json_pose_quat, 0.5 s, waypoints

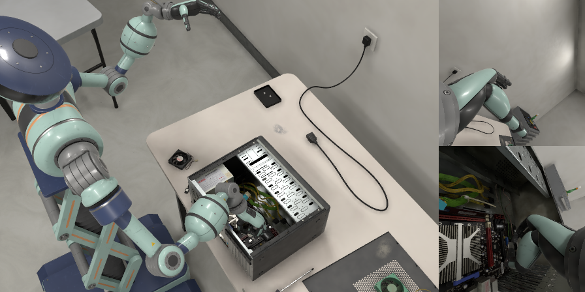R 478 -415 812, -29 -21 -93, 77 -63 -10, 7, tips 18 31 107, 18 61 108, 6 45 65, -10 42 57. L 627 145 1314, 3 -100 2, -99 -3 -15, 96, tips 15 12 123, 21 -106 124, 4 -106 125, -13 -107 122. Camera 21 -1130 2438, 27 55 -79, 87 -49 -4
{"right": {"position": [0.478, -0.415, 0.812], "rotation": [0.032, 0.885, 0.428, -0.178], "gripper": 0.007, "thumb": [0.018, 0.031, 0.107], "index": [0.018, 0.061, 0.108], "middle": [0.006, 0.045, 0.065], "ring": [-0.010, 0.042, 0.057]}, "left": {"position": [0.627, 0.145, 1.314], "rotation": [0.456, 0.465, -0.524, 0.548], "gripper": 0.096, "thumb": [0.015, 0.012, 0.123], "index": [0.021, -0.106, 0.124], "middle": [0.004, -0.106, 0.125], "ring": [-0.013, -0.107, 0.122]}}

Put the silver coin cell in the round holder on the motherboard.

{"right": {"position": [0.478, -0.415, 0.787], "rotation": [0.033, 0.886, 0.428, -0.176], "gripper": 0.000, "thumb": [0.017, 0.033, 0.106], "index": [0.019, 0.055, 0.105], "ring": [-0.010, 0.041, 0.058]}, "left": {"rotation": [0.456, 0.465, -0.524, 0.549]}}
